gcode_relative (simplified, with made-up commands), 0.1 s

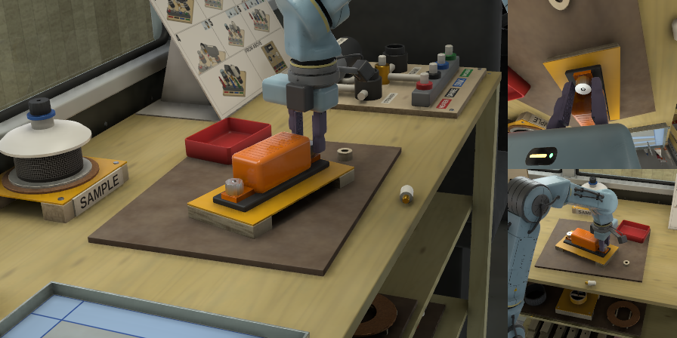R 499 -191 927, 1 0 -100, -97 26 -1, 27. Camera 96 807 1331, 42 -83 -38, -90 -43 -6

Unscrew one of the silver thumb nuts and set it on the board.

G91 G1 X1.1 Y1.4 Z0.0 A0.0 B0.0 C-8.5 S37.5
